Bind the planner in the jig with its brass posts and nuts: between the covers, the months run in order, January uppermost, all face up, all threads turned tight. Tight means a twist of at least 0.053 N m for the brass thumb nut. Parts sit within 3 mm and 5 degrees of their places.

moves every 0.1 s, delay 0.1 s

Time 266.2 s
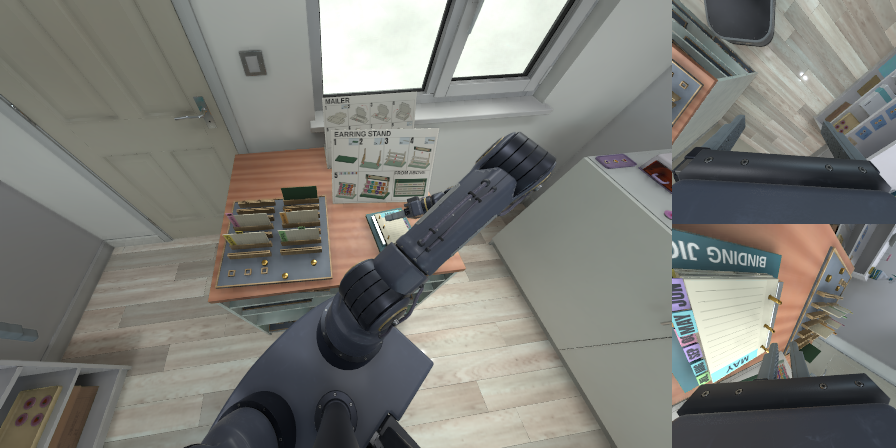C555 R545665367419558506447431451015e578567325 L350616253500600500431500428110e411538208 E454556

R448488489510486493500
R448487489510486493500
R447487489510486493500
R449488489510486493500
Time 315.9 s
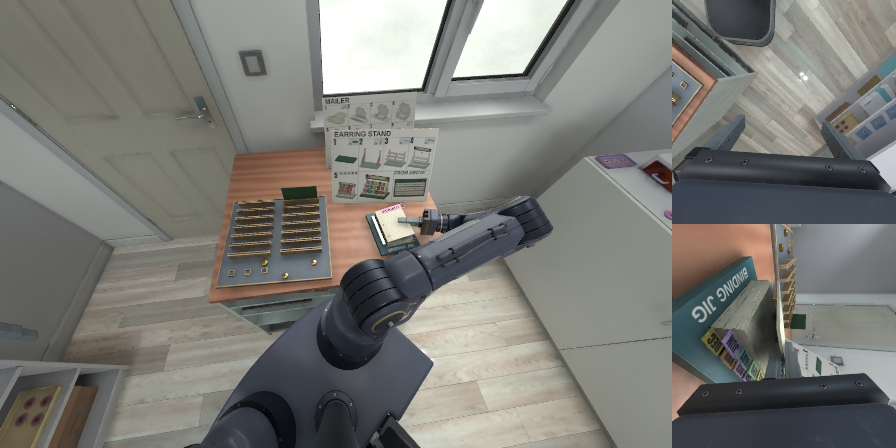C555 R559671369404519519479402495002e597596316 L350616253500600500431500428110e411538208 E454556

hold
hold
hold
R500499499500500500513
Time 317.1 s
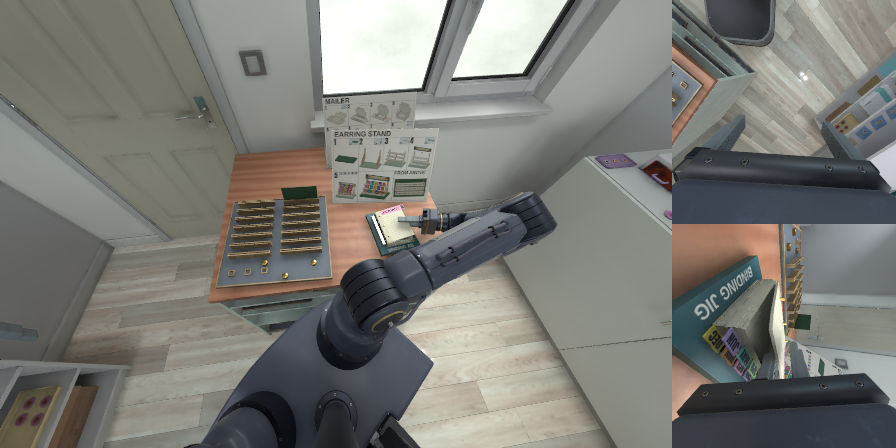C555 R559671369405524519475403493015e596593316 L350616253500600500431500428110e411538208 E454556

R508499501501500497500
R518499504502500494500
R530499507503500490500
R537498509503500487500
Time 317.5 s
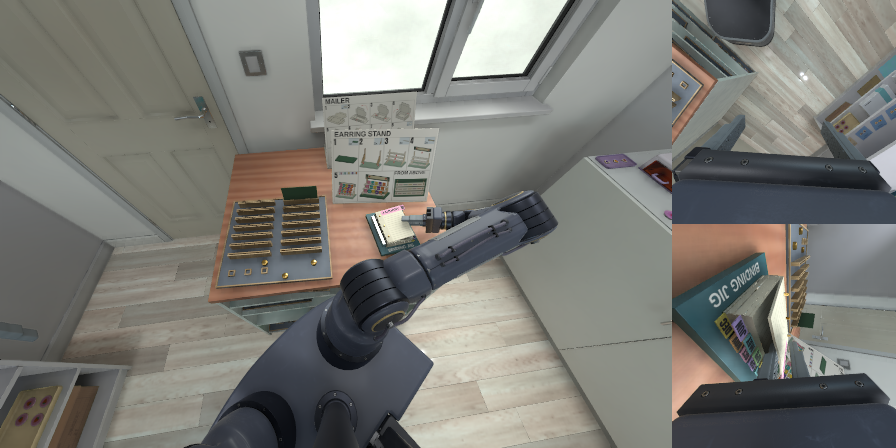C555 R565671370406529520469405492015e596593316 L350616253500600500431500428110e411538208 E454556

R540498510503501486500
R524497511501503487500
R498496512498508488500
R472495513496511489500
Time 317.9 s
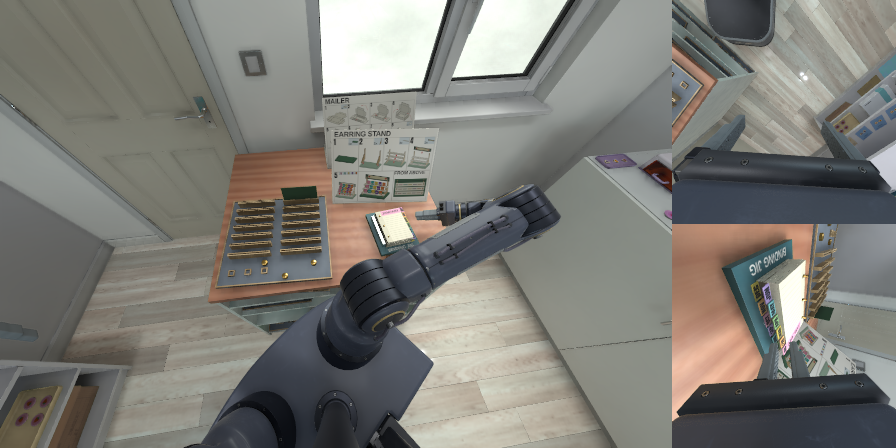C555 R577670375414546523451413491015e594589317 L350616253500600500431500428110e411538208 E454556

R458493513495514490500
R452493514494515491500
R451493513493515491500e475461501
R451493513493515491500
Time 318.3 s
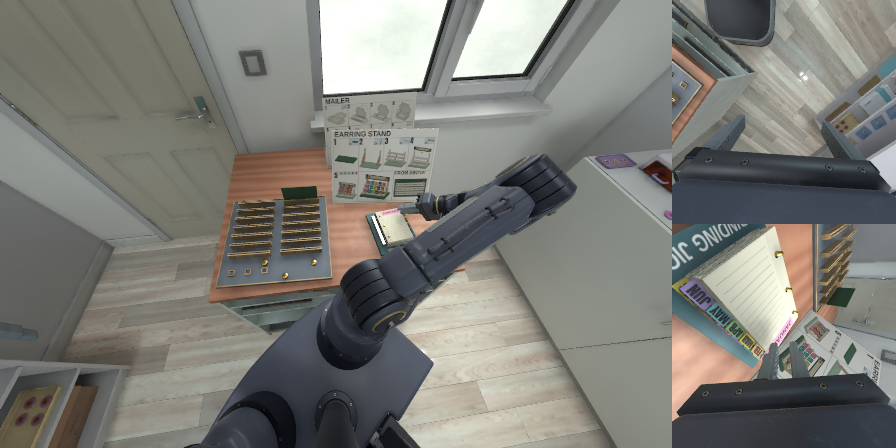C555 R560668381428560535439421509015e587572317 L350616253500600500431500428110e411538208 E454556

R451493513493515490500
R452493512493515490500
R452493512493515491500
R452493511494515491500
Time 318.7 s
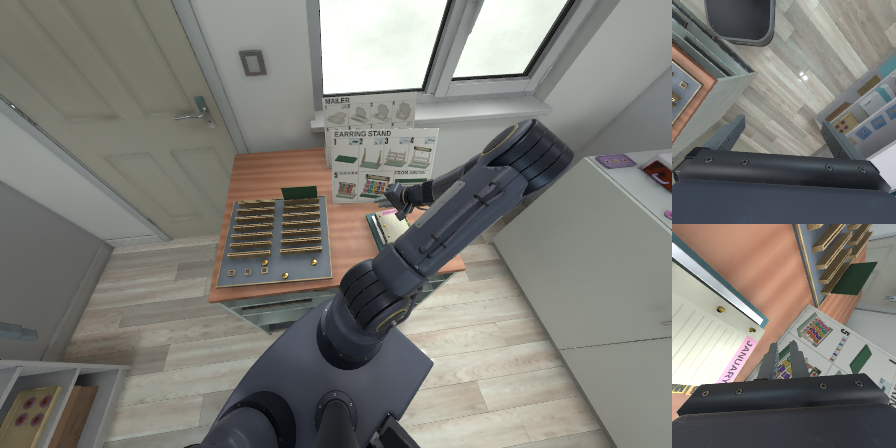C555 R538665387446573542433432531015e575558319 L350616253500600500431500428110e411538208 E454556

R454493511494515490500
R460494509494513491500
R470495507496509494500
R479496505497507496500
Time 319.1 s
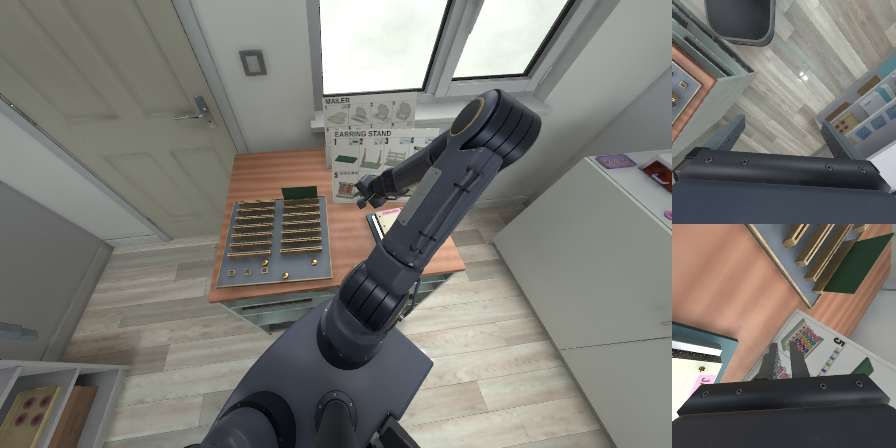C555 R521663391464582544433444549015e560550325 L350616253500600500431500428110e412537208 E454556

R482496504498506496500
R482496504498506496500e468491508
R482497504497505497500
R482497504497505497500
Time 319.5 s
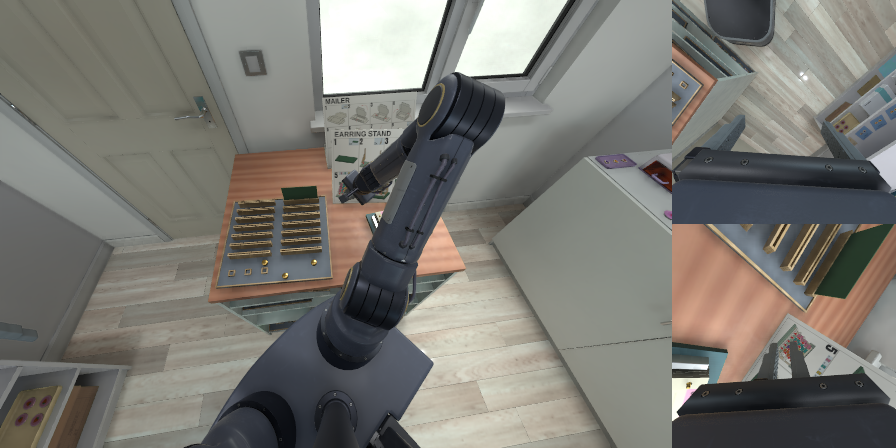C555 R512662393473586544435450557015e547546329 L350616253500600500431500428110e412537208 E454556

R482497503498505497500
R482496503498506497500
R484497503498506496500
R483497503498505496500e456497498
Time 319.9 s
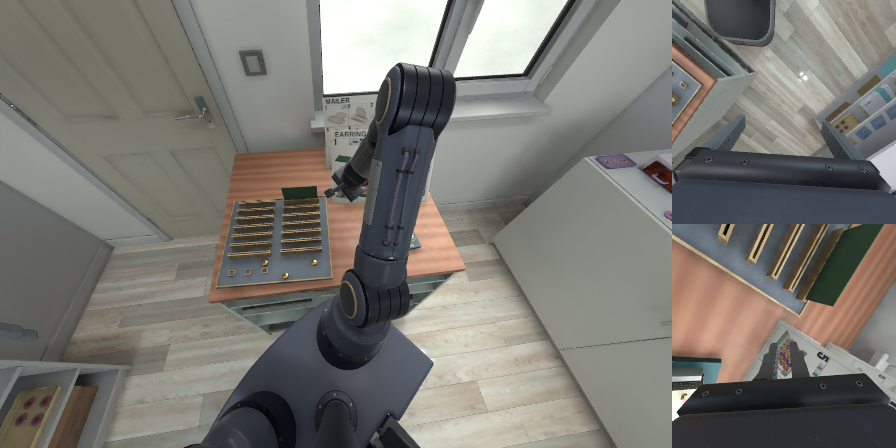C555 R505661395480588543438455564015e530543330 L350616253500600500431500428110e412537208 E454556

R479496504497507496500e449499496
R475495506496509495500e438502493
R472495506496509494500e431507490
R470495506495511492500e425515485
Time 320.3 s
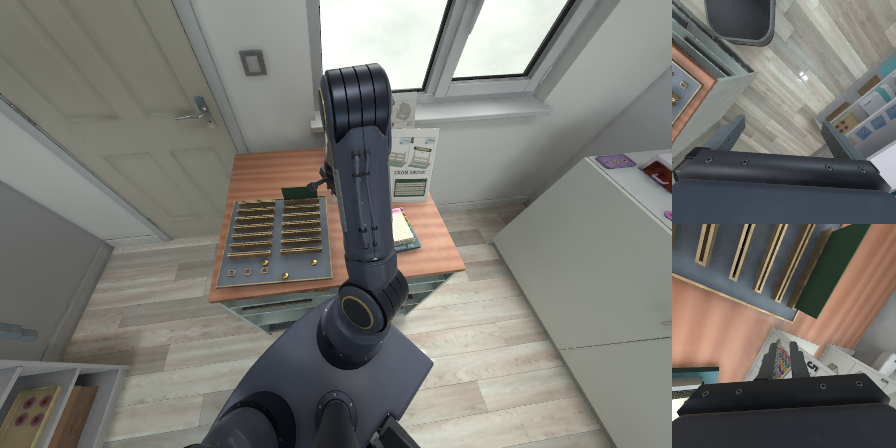C555 R496660397491591540442462573015e509542328 L350616253500600500431500428110e412537208 E454556

R467495507494514491500
R466495507494515491500
R468495506494515491500
R473497505494516491500
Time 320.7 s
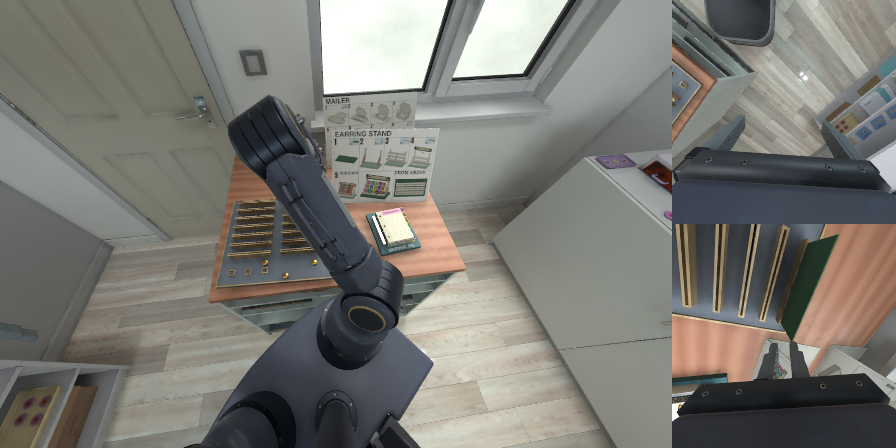C555 R482657400510594532454476585015e478551322 L350616253500600500431500428110e412537208 E454556

R477498504494516491500
R480499503494515491500
R482500502493515491500
R483500502493515491500
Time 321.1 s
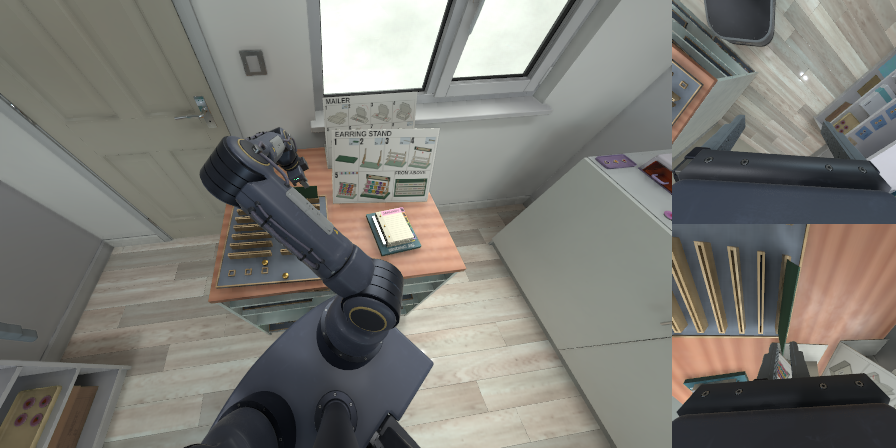C555 R472657402528594519472489595015e461565320 L351616252500600500431500428110e412537208 E454556

R484500501493514491500
R488504500495511493500
R493509500497507496500
R498508499
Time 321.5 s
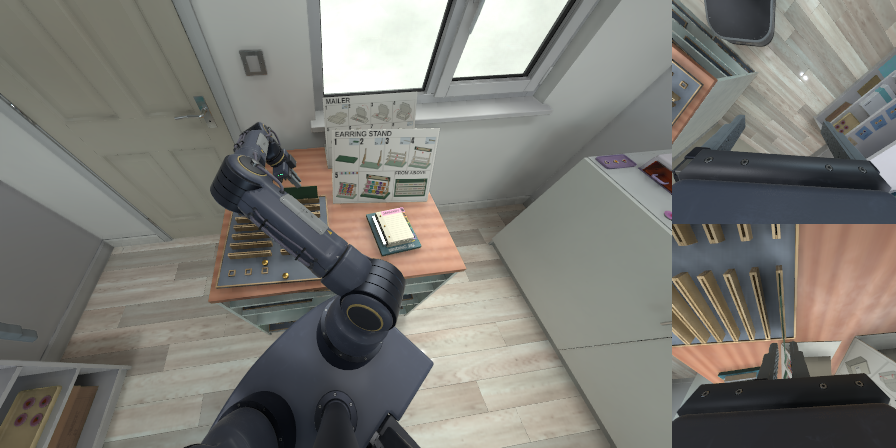C555 R466657402541591506488499599015e457579326 L351616252500600500431500428110e412537208 E454556

R500504499
R500500499500500500500
hold
hold
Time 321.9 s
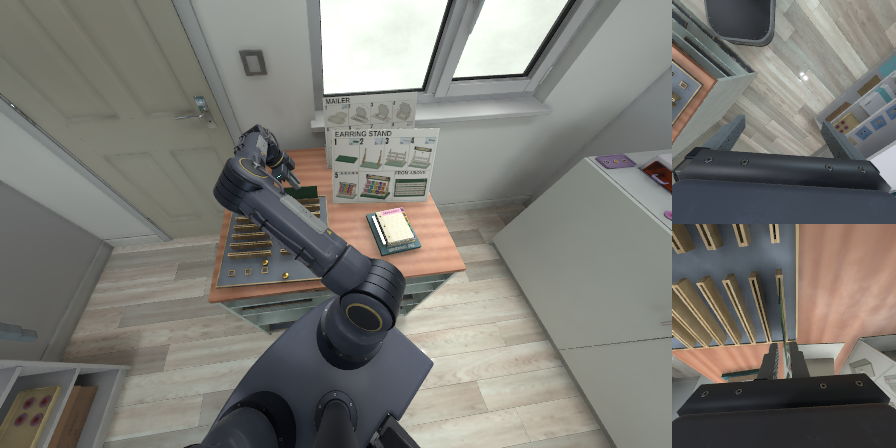C555 R465660402542591504491500600015e456582327 L351616252500600500431500428110e412537208 E454556

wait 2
R502499500
hold
R502499500
hold
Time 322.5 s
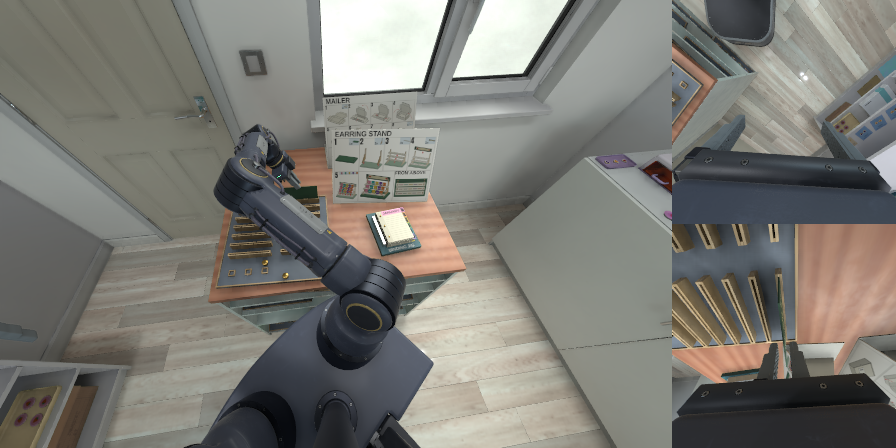C555 R465659402542590504491500600015e456582327 L351616252500600500431500428110e412537208 E454556

hold
R501504500
R501510500
R502517499
R502522499
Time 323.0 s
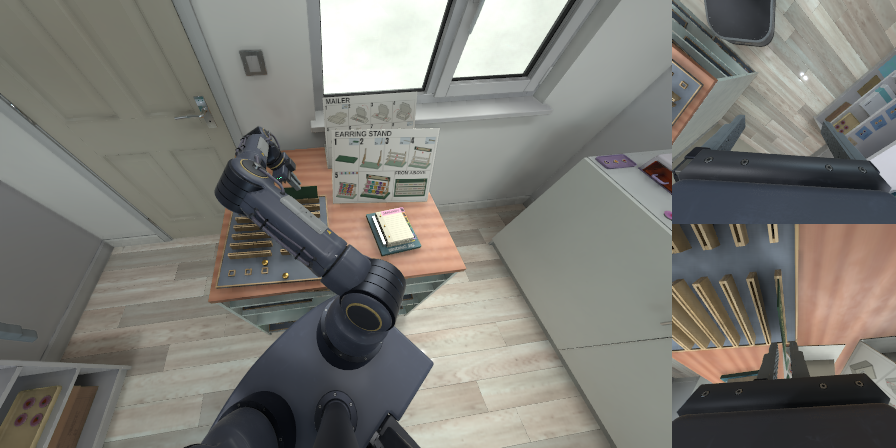C555 R465662403542590504491500600015e456583328 L351616252500600500431500428110e412537208 E454556

R502520499
R501513500
hold
R501502499
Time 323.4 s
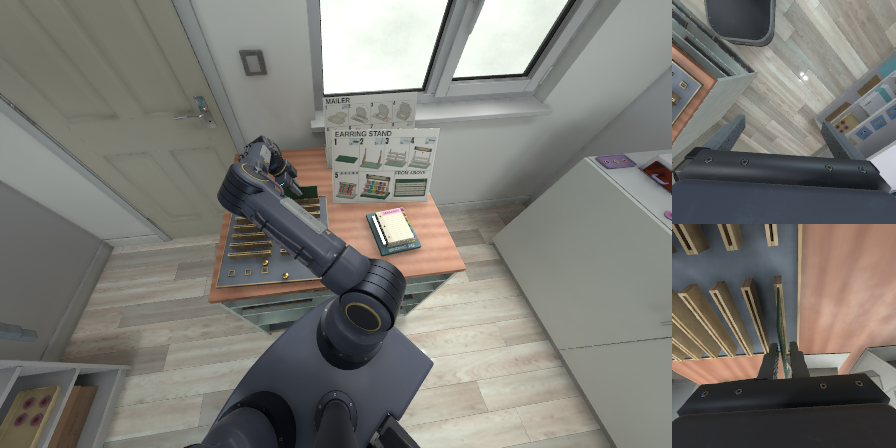C555 R466670403543590504491500600015e456587329 L351616252500600500431500428110e412537208 E454556

hold
hold
R501499500500500500484
hold
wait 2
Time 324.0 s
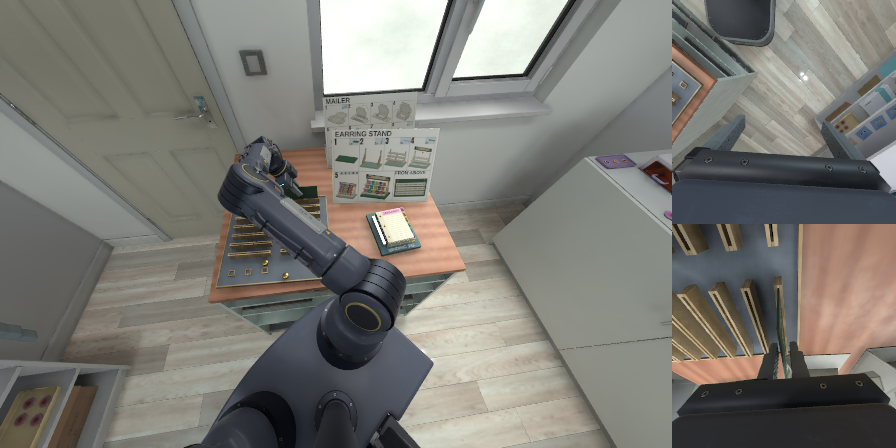C555 R466670403543590504491500600012e456587329 L351616252500600500431500428110e412537208 E454556

hold
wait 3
R501493499
R501485499
R501473499501500501500
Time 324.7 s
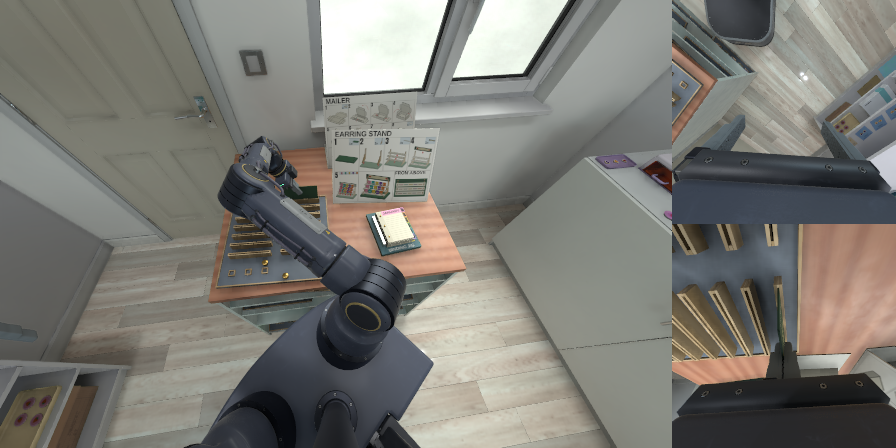C555 R466669402543590503491501600001e456587329 L351616252500600500431500428110e412537208 E454556

R505465498501499501500
R516470496503496504500
R528483492505492508500e507464480
R538495489507489510500e512459479
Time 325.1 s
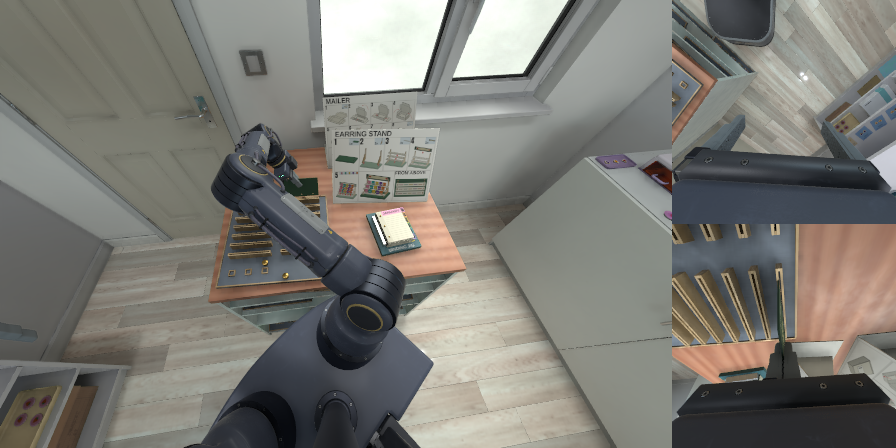C555 R468657402540592507488498599001e458577325 L351616252500600500431500428110e412537208 E454556

R543501487508488511500
R545504487509488512500
R545505486509487512500
R545505485509487512500
